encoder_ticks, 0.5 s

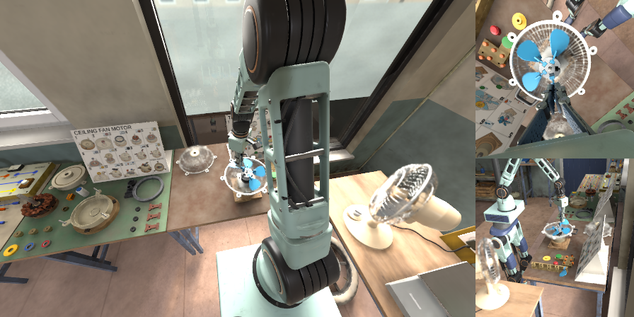R joints -9 25 -7 116 6 39 -56, 464 30 212, 1 2 -100, -81 58 0, 3. Torso joints 455. Base. Camera -3 121 789, 65 -12 -75, -18 -98 0
1944,2335,1969,3365,2121,2487,1406,3,455,0,0,2048

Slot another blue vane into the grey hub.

1954,2355,1963,3354,2159,2494,1356,0,455,0,0,2048
